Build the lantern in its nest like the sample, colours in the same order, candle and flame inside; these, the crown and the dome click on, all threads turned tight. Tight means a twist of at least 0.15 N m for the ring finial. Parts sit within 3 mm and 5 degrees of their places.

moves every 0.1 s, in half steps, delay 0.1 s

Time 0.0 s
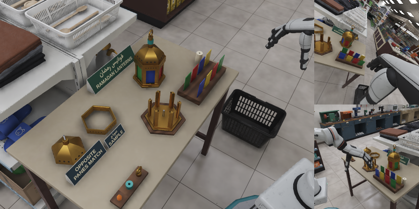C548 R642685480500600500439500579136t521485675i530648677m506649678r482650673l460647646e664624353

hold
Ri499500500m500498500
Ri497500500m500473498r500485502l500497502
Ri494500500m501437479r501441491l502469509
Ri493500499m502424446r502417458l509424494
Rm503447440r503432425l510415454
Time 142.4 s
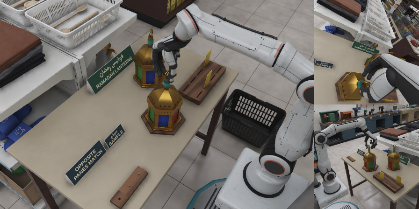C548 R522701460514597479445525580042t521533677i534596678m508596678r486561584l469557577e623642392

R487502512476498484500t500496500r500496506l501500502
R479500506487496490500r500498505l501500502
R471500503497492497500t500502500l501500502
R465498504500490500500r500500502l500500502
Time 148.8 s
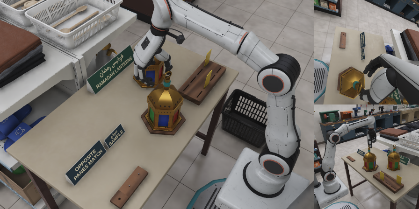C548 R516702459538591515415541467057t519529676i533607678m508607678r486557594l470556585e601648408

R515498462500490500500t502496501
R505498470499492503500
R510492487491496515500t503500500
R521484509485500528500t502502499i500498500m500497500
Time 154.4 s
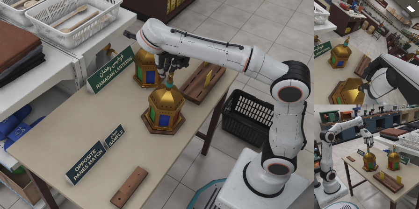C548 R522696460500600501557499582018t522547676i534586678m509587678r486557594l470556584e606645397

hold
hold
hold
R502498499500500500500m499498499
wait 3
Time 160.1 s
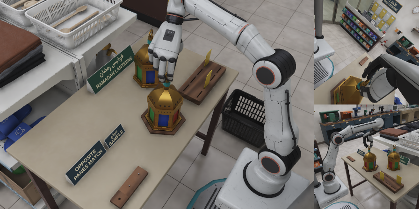C548 R525697458500600500466500406029t522539676i533585676m509593677r486557592l470556582e601650417

Rt501521494i500496499m499488496r500500496l501501496
R500498496m499487496r500500496
Rt501521494i500498500r500501496l500501497
Rt501522494m500486495r499501496l500501497
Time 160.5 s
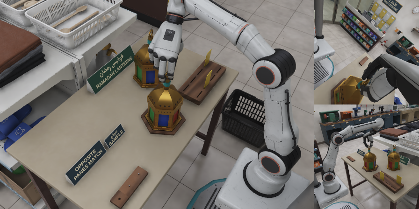C548 R525697458500600500466500406024t522541676i532578674m508593678r487557586l470557577e601650418

Rr499501496l500501497
hold
Ri500499500r500502498l500501498
R500500496500510500500
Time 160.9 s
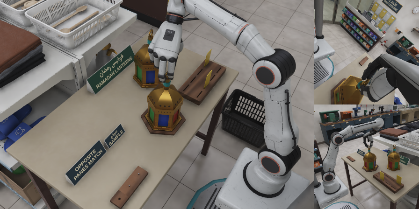C548 R525697458500600500466500406023t522541676i532577674m509593678r486558582l470558574e601650418

R500500494500528500500
R500498494498542501500r499502498
R500498494499548503500
R500500494501548502500
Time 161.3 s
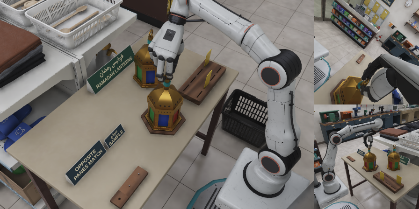C548 R525697458501600500451500413023t520541676i532576674m509594678r486560580l469559573e605648414

R500498494501544502500
R499498492501540502500t506523494i500498500m499484495
R499498492502538504500t503516496m500494499
R500498494502536504500t502513496i499497499
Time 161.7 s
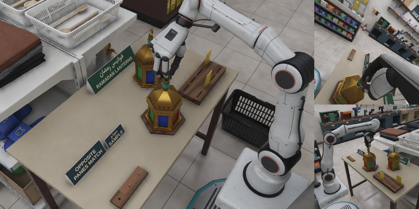C548 R525697458501600499425501434003t521554673i532576675m508580673r485561579l469559572e612645407

R500496494502538504500t500511496i499497499m500498500
R498496494501538502500t499506498i500501500m500500501
R498494494501536502500t499501501i501503501m500503503
R498496496502536504500t499497502i501504502m501505503
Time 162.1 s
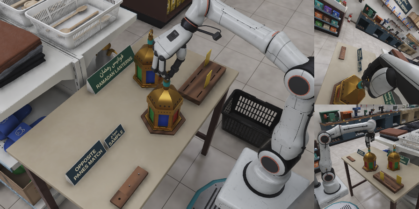C548 R524697457501600499410501457000t524560672i532576675m508576673r485561579l469559572e619643399

R499496498502536504500t499495503i501505502m501506503
R497496499501538502500t499494502i501506502
R497498499503538501500t498489503i501511503m500507503r500496514l501497512
R498498501503534501500t499491502i501512503m500507502
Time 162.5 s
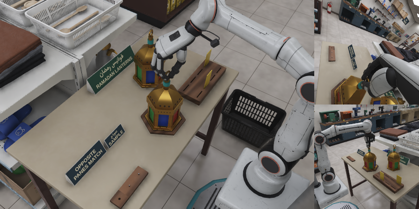C548 R524697457500600499401500487004t522555675i533578676m509582677r485560580l469559573e626642391

R498498501503520501500i501513503m500506501r500498511l501498509
Rm500501500
Ri500499500m500499500
R502498499500500500500i500496499m500498500
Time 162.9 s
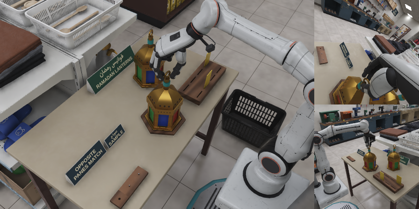C548 R523697457500600500400500499021t521547676i534591679m509588678r486557594l470556584e628642389

R500498500500506500500i500496499
R500500500500520500500
R500500500500532500500
R500498500501536502500i500499500
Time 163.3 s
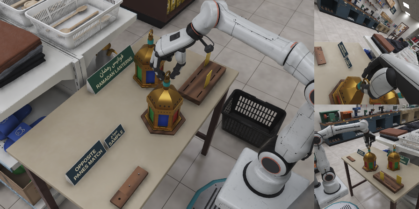C548 R523697457500600500400500506019t521547677i534587678m509586678r486557594l470556584e629642388

R500498500501536502500
R500498500502536499500
R500498500502536499500
R500498500501536502500
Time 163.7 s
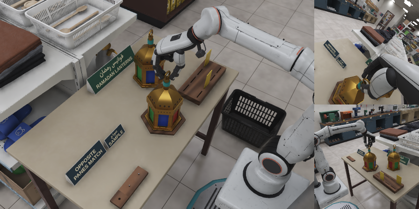C548 R523697457500600499406501533019t521547677i534586678m509586678r486557594l470556584e634642384

R500498500501536502500
R498498501502538499500
R498498501502536499500
R498498501500536500500
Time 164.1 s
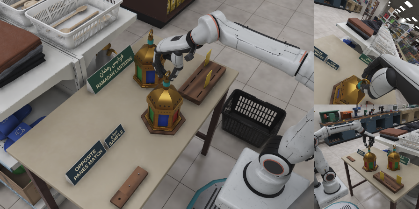C548 R523697457500600499419500558019t521547677i534586678m509586678r486557594l470556584e637643383

R500498500500536500500
R501498502500536500500
R499500503500536500500
R499500503500536500500
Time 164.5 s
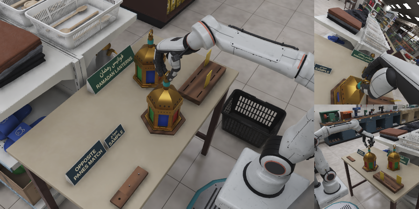C548 R522697457499600499438500578019t521547677i534586678m509586678r486557594l470556584e637643384

R498500501501536497500
R501498502501536497500
R501500502500538500500
R501500502500536500500
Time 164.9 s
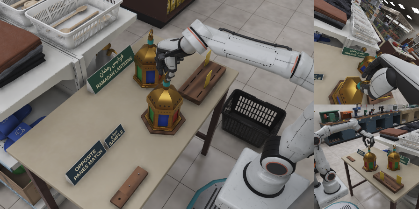C548 R522697458499600500465500594019t521547677i534586678m509587678r486557594l470556584e633642387

R501500502499536498500
R501500502499536498500
R501500502499536498500m500498499
R503500501499536498500m500496498
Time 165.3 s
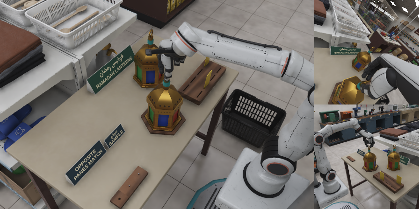C548 R522697458499600500492500600021t520545677i534586678m509589679r486557594l470556584e626642390

R503502501499536498500t501503500
R503502501499536498500t502504500m499494498
R504502500499538498500t503505499m498493497
R504502500497538499500t505506499m498491497
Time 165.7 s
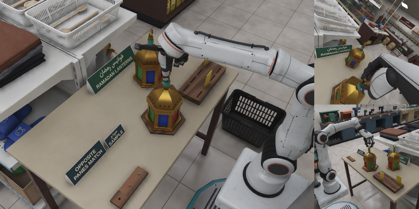C548 R522696459499600500516500599024t518543677i534586678m510591679r486557594l470556584e620642392

R504504500497534499500t505507498m498490496
R502504499499524498500t506508498m499488496
R499504498499516498500t507510498m499487496
R499504498497514499500t508511498m500486495
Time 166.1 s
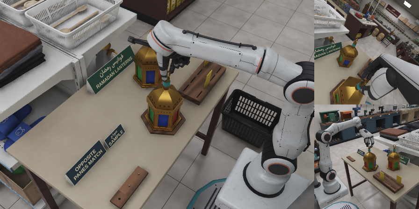C548 R522696459499600501540500592027t518541677i534586678m509592679r486557594l470556584e612643395

R500502500497514499500t508512498m499485495
R500504500498512501500t509513497m499484494
R498504501500512500500t509515497m499483494
R498504501500512500500m500484494
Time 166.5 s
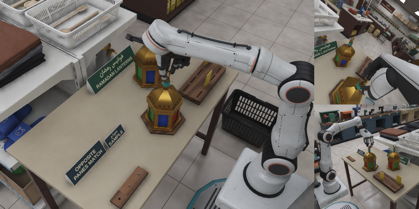C548 R523696459499600500547500588026t519541677i534586678m508590679r486557594l470556584e610644396

R498502505499512498500t506512497
R500500506500512500500t505508498m501500500
R500502506500512500500t504506498m501503501
R502500506500512500500t503505499m501505502
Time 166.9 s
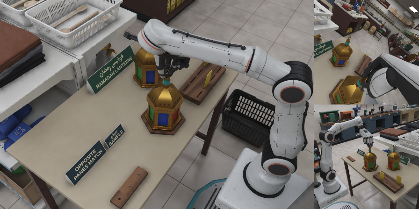C548 R522697458499600500555500583008t524551676i534586678m508575673r486557594l470556584e606645397

R502500506499510498500t502504499m500506503
Rt501503500m500507503
R502500506500500500500t501502500m500506503
R504500505t500502500m500505502
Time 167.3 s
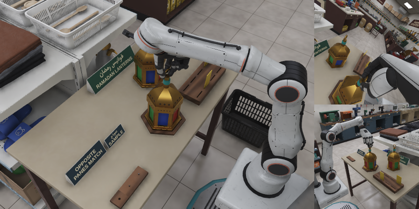C548 R522697458500600500561500579012t524550676i534586678m509582676r486557594l470556584e604646398

Rt500502499m500505502
R503498501500500500500
Rt500503499
Rt499503499m501503501
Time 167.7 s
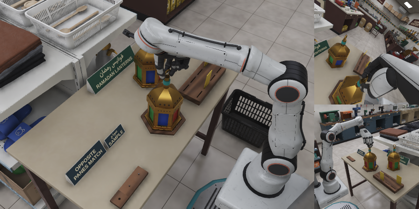C548 R522697458499600500562500579017t523548676i534586678m509585678r486557594l470556584e604645398

hold
Rm501504501
Rt499497499i500505500m500509500
Rt499489499i500511500m500517500
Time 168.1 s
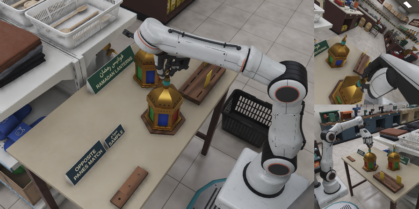C548 R522697458499600500562500578017t523548676i534586678m509586678r486557594l470556584e604645398

Rt499481500i500515500m500524500
Rt499482500i500513500m500524499
Rt500490501i500508500m500507500
Rt500497501m500496501
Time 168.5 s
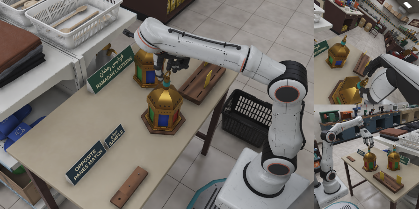C548 R522697459499600500562500579058t521528676i534603678m509613677r486557594l470556584e604645398

R503500501500488500500m500492501
R503500501500468500500t500501500
R503498501500448500500
R502498499500432500500
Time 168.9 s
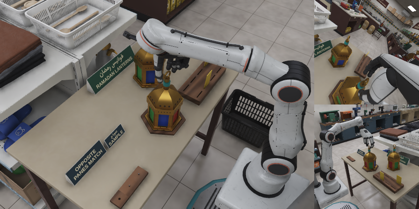C548 R522697459500600500553500585057t521527677i534605678m509606678r486557594l470556584e607645397

R502498495500422500500
R502498495501418502500
R502496495500420504500
R505496496500420504500
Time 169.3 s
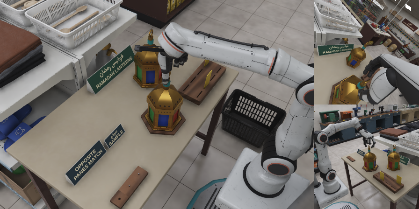C548 R522697458502600499500501600056t521528677i534605678m509605678r486557594l470556584e623642391

R505496496502424504500
R505498496502426504500
R506498498502432504500
R504498500502438504500
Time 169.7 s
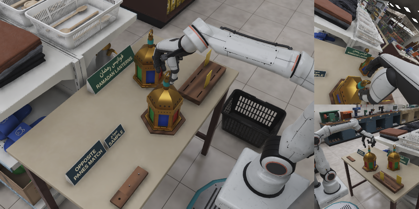C548 R522697457501600499445501584056t521528677i534605678m509605678r486557594l470556584e635643386

R504498500499440503500
R504498500499440503500
R504498500499442503500
R504500500499442503500
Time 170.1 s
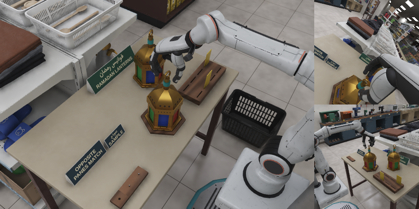C548 R523697457501600500411501545056t521528677i534605678m509605678r486557594l470556584e635643384

R504500500498440501500
R504498500498438501500
R504500500498434501500
R505500502500430500500
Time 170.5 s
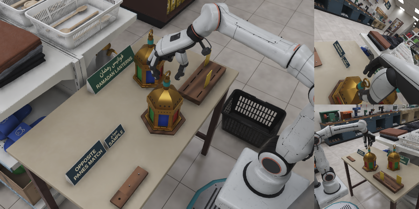C548 R523697457500600500400500501056t521528677i534605678m509605678r486557594l470556584e627642389

R505500502497426499500
R505500502497420499500
R506500504497418499500
R506500504497420497500
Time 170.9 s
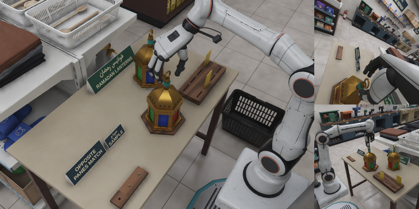C548 R524697457499600501412500453056t521528677i534605678m509605678r486557594l470556584e619643399

R503500503497424497500
R502500504497432497500
R501498502498446496500
R500498500498472496500
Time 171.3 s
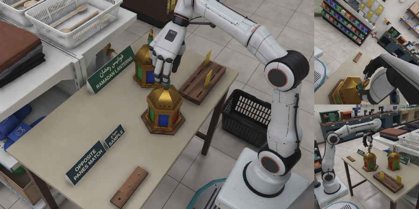C548 R525697458499600501455500411056t521528677i534605678m509605678r486557594l470556584e604649415

hold
hold
Rt500503500i500496500m500496500
R502500499t500509500i500490500m500490500
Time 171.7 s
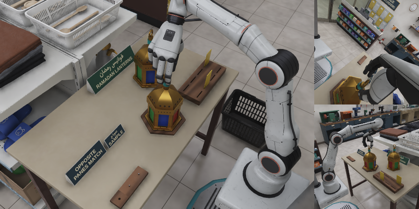C548 R524697458500600500461500408056t521528677i534605678m509605678r486557594l470556584e602650416

Rt500511500i500488500m500488500
Rt500511500i500488500m500488500
Rt500510500i500495500m500495500
Rt500498500i500494500m500499500
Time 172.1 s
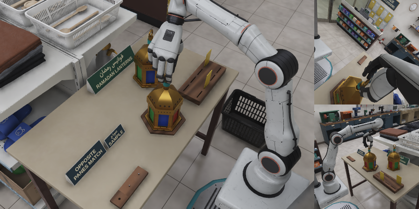C548 R524697458500600500461500408034t521537677i534592678m509593678r486557594l470556584e602650416

Rt501506498i499497499m500495498r500500499
Rt501516495i499494498m500490496r500501496l500501497
Rt502525493i498491497m499487495r500500496l501500496
Rt502525493m499487495r500500496l501501496
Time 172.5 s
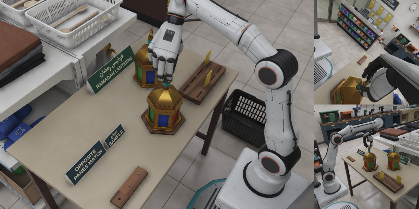C548 R524697458500600500461500408028t522539676i533585677m509592678r486557591l470556582e602650416

Ri499494498m499485494r500500496l501501496
Rr500501496
Rr500501496l500501497
Rr500501496l500501497
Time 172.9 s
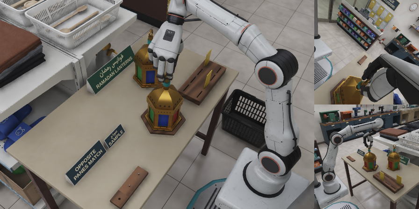C548 R525697458500600500462500408023t522540676i532577674m509592678r486557587l470557578e602650416

hold
R501498497498506501500r500501496l500501497
R500498496500522500500
R502498495501536502500
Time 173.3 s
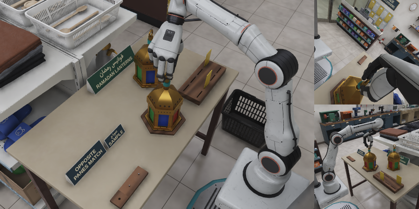C548 R524697458500600500460500408023t522540676i532577674m509592678r486558582l469558575e602650416

R500498496501546502500r499502498l500501499
R500498496501550502500
R498498496501546502500
R500496494499542503500
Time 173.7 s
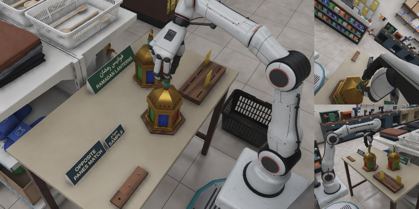C548 R524697458501600500435501424023t518540676i532577674m509593678r485560580l469560573e609646410

R501498493500538504500t503520494i500499500m500489496r500501499
R500498494502538504500i500498500m500497500
R498496494501538502500t502512497i500498500
R497498493501538502500i500497500m500497500r500501500
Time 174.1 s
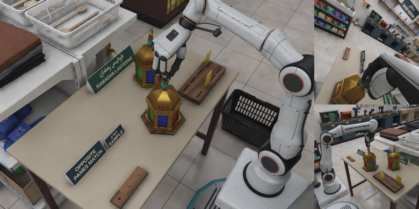C548 R524697458501600500414500450000t523556673i532576674m508578673r486561579l469560573e618643401

R498498494501536502500m500496500
R498496496501536502500t499503500i500502501m501503502l501500499
R498496496501536502500t498498501i500504501m501506502
R499496498503538503500t498496502i501506502m501507503
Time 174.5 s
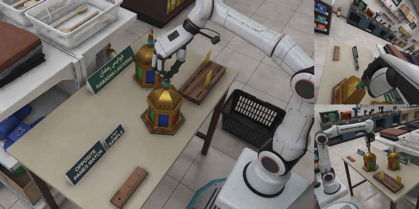C548 R524697457501600499404501472000t524560672i532576675m508575674r486561579l469560572e622642395

R497498499503538503500t498489504i502508503m500508504r500499503l501498503
R496498500501538502500t499489504i502512504m500509504r500497510l501496509
R496498502501534502500t500492502i501513503m500508502
Ri501510502m500503500
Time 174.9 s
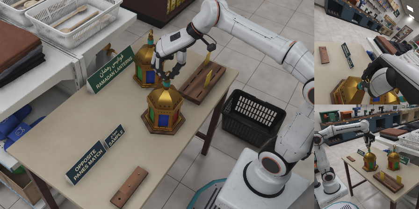C548 R523697456500600499400500503015t521549677i534585678m509586678r486559586l469556578e629642388

Ri500501500m500499500r500500503l500500502
Ri500497499r500500503l500500502
R502498499500500500500i499496499m500499500r500500503l501500502
R500498500500506500500r500500502l501500502
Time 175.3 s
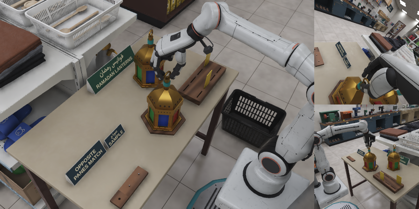C548 R523697457500600500400500508019t522547677i534589679m509587678r486558591l469556582e630642387

R500500500500520500500r500499502l501500502
R500500500500532500500i500499500
R500498500500536500500i500499500
R501498502501536502500
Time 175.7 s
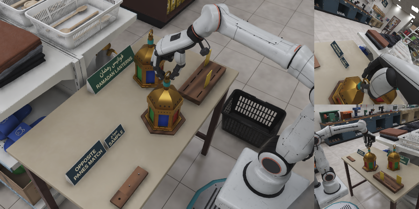C548 R523697457500600499403500525018t522547677i534587678m509587678r486557594l470556584e633642385

R501498502503536501500
R500498500502536499500
R500498500500538500500
R498498501500536500500
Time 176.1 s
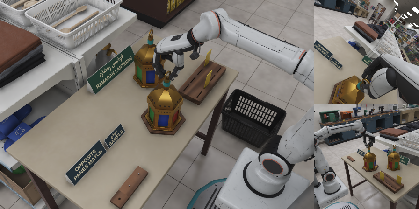C548 R523697457500600499412500548018t522547677i533586678m509587678r486557594l470556584e636643383

R498498501502536499500
R498498501502536499500
R500498500501536502500
R500500500500536500500
